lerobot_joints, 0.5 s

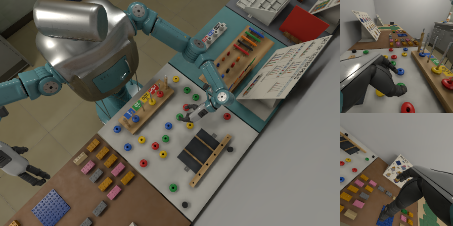R joints 30 114 25 105 113 -88 24, 394 -408 1217, 0 0 -100, 100 0 0, 96, tips 15 -12 123, 21 106 124, 4 106 125. L joints 80 27 -58 55 114 -94 -31, 530 134 902, -62 -20 -76, -31 95 0, 28, tips 15 -17 124, 15 -76 126, 7 -44 74. Torso joints 220. Base. Camera 709 -135 1882, -22 21 -95, 68 73 1
{"right_j1.pos": 29.5, "right_j2.pos": 113.9, "right_j3.pos": 25.2, "right_j4.pos": 105.0, "right_j5.pos": 112.7, "right_j6.pos": -88.1, "right_j7.pos": 23.8, "right_grip.pos": 100, "right_thumb_x.pos": 15.0, "right_thumb_y.pos": -12.0, "right_thumb_z.pos": 123.1, "right_index_x.pos": 21.2, "right_index_y.pos": 105.6, "right_index_z.pos": 124.3, "right_middle_x.pos": 4.0, "right_middle_y.pos": 106.3, "right_middle_z.pos": 125.3, "left_j1.pos": 80.2, "left_j2.pos": 26.8, "left_j3.pos": -58.1, "left_j4.pos": 55.2, "left_j5.pos": 114.5, "left_j6.pos": -94.4, "left_j7.pos": -31.4, "left_grip.pos": 29, "left_thumb_x.pos": 15.2, "left_thumb_y.pos": -17.2, "left_thumb_z.pos": 124.0, "left_index_x.pos": 14.9, "left_index_y.pos": -76.4, "left_index_z.pos": 125.5, "left_middle_x.pos": 6.6, "left_middle_y.pos": -43.5, "left_middle_z.pos": 74.0, "t1.pos": 219.5, "forward.pos": 0.0, "left.pos": 0.0, "turn_left.pos": 0.0}

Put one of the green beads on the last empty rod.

{"right_j1.pos": 29.5, "right_j2.pos": 113.8, "right_j3.pos": 25.2, "right_j4.pos": 105.0, "right_j5.pos": 112.7, "right_j6.pos": -88.1, "right_j7.pos": 23.8, "right_grip.pos": 100, "right_thumb_x.pos": 15.0, "right_thumb_y.pos": -12.0, "right_thumb_z.pos": 123.1, "right_index_x.pos": 21.2, "right_index_y.pos": 105.6, "right_index_z.pos": 124.3, "right_middle_x.pos": 4.0, "right_middle_y.pos": 106.3, "right_middle_z.pos": 125.3, "left_j1.pos": 78.9, "left_j2.pos": 24.1, "left_j3.pos": -58.1, "left_j4.pos": 48.3, "left_j5.pos": 112.1, "left_j6.pos": -92.1, "left_j7.pos": -35.4, "left_grip.pos": 29, "left_thumb_x.pos": 15.4, "left_thumb_y.pos": -17.6, "left_thumb_z.pos": 124.0, "left_index_x.pos": 14.9, "left_index_y.pos": -76.4, "left_index_z.pos": 125.5, "left_middle_x.pos": 6.6, "left_middle_y.pos": -43.6, "left_middle_z.pos": 73.5, "t1.pos": 219.5, "forward.pos": -0.1, "left.pos": 0.0, "turn_left.pos": 0.0}
